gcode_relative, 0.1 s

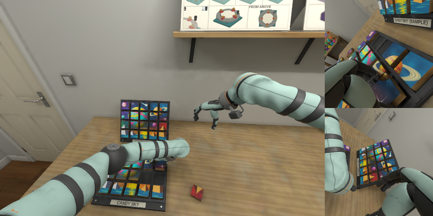R 471 -136 349, 0 0 -100, 64 77 0, 61, tips 13 2 105, 18 76 105, 3 76 106. L 461 49 41, 0 0 -100, -3 -100 0, 45, tips 13 -9 104, 18 -66 105, 4 -66 105. Base. Head 4 32. Camera 97 5 664, 83 6 -56, 8 -100 0

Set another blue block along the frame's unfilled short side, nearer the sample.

T1 G91 G1 X0.0 Y0.0 Z0.0 A0.0 B0.0 C0.0 S61.6
T2 G91 G1 X0.2 Y-0.1 Z-3.4 A0.0 B0.0 C0.0 S29.9
T2 M100 (thumb) -0.6 2.5 0.5
T2 M100 (index) 0.2 -1.1 0.2
T2 M100 (middle) -0.1 -1.1 0.2
